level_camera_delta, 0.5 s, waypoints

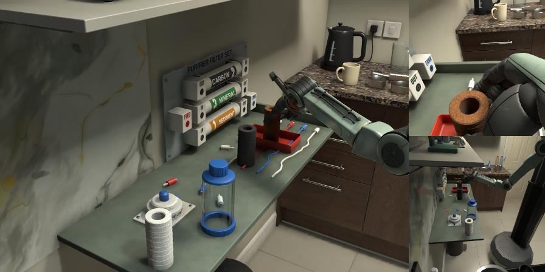R 238 546 1332, -49 75 45, 67 -1 74, 49, tips 20 18 149, 31 86 150, 8 86 149, -13 51 67. Camera 646, 0 42 91, 100 0 0

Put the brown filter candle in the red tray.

R500499500500499500503t500499500i500501500m500501500r500499501
